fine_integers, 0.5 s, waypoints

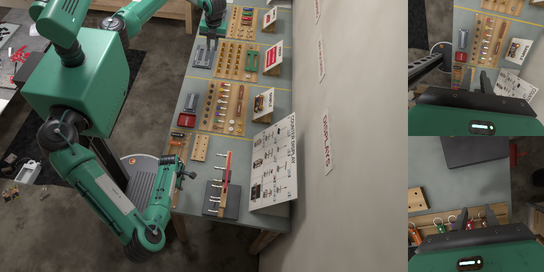R 403 -135 81, 18 0 -98, 0 -100 0, 40. L 456 377 460, -1 0 -100, 100 0 -1, 21. Base. Camera 578 -593 1299, -8 51 -85, 99 17 1
40274,-13483,8057,-31278,-68,-2825,3973,45575,37705,46028,-22177,-22194,72,2087,0,0,0

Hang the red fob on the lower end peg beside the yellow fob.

33089,-9966,7391,-30911,66,5968,3898,45579,37721,46047,-22187,-22204,76,2087,10,-12,-4
